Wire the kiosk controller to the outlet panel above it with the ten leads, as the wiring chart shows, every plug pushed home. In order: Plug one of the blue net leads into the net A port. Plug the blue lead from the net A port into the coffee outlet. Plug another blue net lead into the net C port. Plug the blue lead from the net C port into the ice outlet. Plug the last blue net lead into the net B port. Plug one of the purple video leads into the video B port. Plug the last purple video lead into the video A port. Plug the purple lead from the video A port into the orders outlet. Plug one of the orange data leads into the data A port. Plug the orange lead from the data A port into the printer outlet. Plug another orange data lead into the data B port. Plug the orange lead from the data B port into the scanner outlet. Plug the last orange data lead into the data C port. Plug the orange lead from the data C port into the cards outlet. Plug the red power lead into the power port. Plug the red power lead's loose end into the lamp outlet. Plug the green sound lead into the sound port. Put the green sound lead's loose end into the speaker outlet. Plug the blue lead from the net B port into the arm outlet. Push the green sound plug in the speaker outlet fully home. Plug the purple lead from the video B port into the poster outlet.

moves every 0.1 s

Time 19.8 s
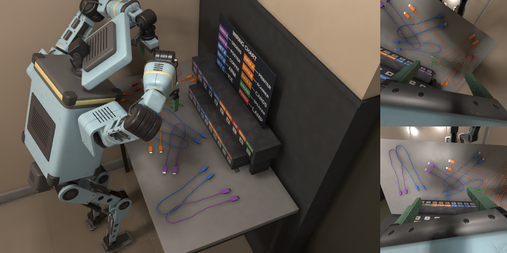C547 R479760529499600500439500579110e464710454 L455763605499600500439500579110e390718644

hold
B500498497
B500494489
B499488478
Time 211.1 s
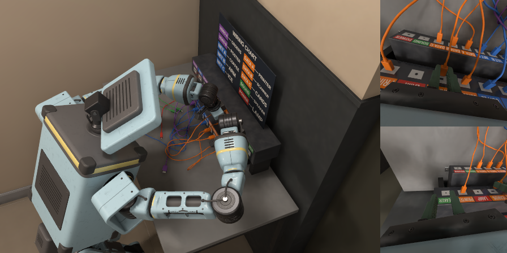C547 R552788492527594521439500579030e532751404 L539807546530595512463500593016e447761558

L507500503
L505500502
L505500503
L506500503
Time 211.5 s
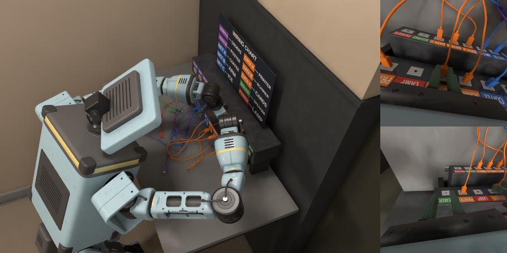C547 R552788492527594521439500579030e532751404 L541807547530595512463500593016e449761555

L508501503
L509501504
L509501504
L508501504
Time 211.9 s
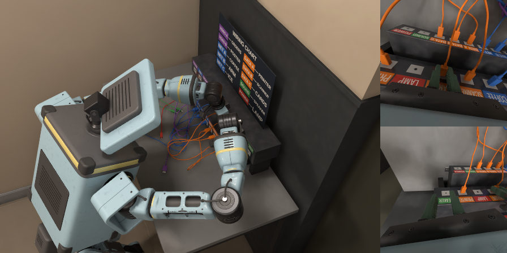C547 R552788492528594521439500579030e532751404 L543807547529595511463500593016e451762551

hold
L506501503
hold
hold
L502501501
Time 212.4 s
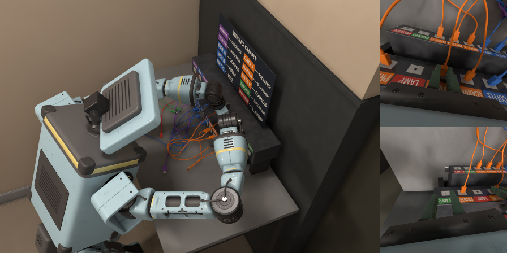C547 R552788492528594521439500579030e532751404 L543807547529595511463500593016e452762550

L499501500
L498500500
hold
hold
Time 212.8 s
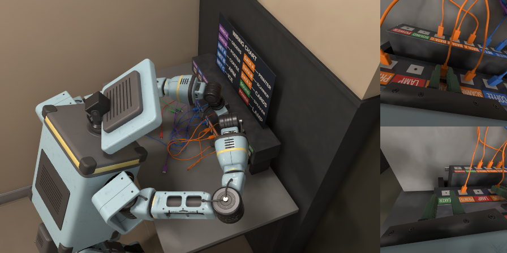C547 R552789492527594521439500579030e532751404 L543807547531594512463501593016e450762553

L499500499500500501515
L499500499500500501514
hold
hold
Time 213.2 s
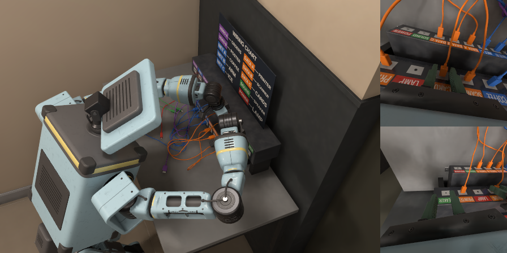C547 R552788492527594521439500579030e532751404 L543807547530595512463500593030e450762553

R500500498 L499498500
R499500489 L497489499
R497500478 L492480497
R496500467 L481479491e489485519
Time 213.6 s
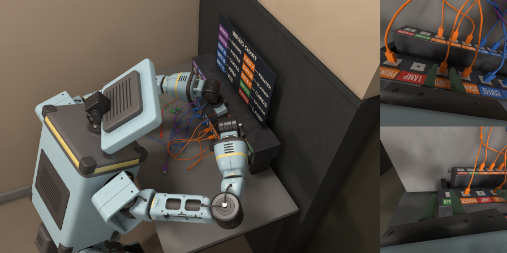C547 R551789485528594521439500579030e531752399 L540801546530595512463500593030e449759554

R496500460 L469482488
R499500456 L462484486
R504500453 L459486484
R518500465 L465489485
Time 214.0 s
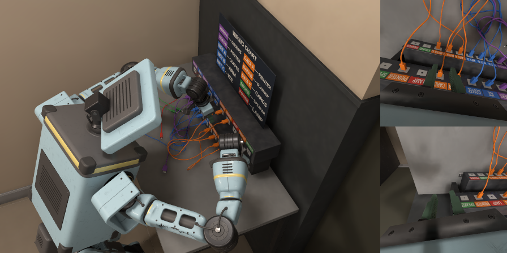C547 R552788466528594521439500579030e526756382 L524795540530594512463500593030e441754567

R534500484e497501495 L474492489
R537501498e503497507 L485496494
R530501503499500500500
R517501503
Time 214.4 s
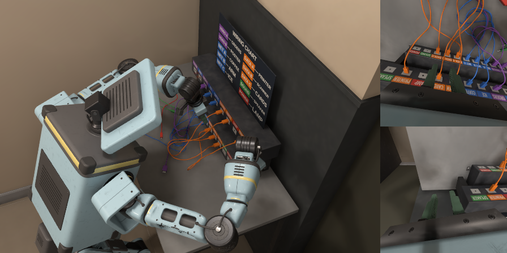C547 R565789465527594521439500579030e526756382 L518793537530595512463500593030e437753571

R506500501
hold
hold
hold
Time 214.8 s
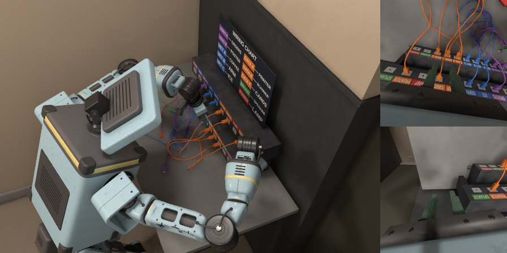C547 R567789465527594520439500579030e526756383 L518793537530595512463500593030e437753571

B506499500
B518495500
B530492500
B533491500
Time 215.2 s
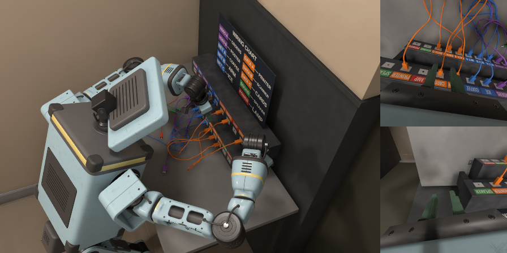C547 R575788468527594521439500579030e533756385 L527793541530595512463500593030e444753574

B525493500
hold
hold
hold
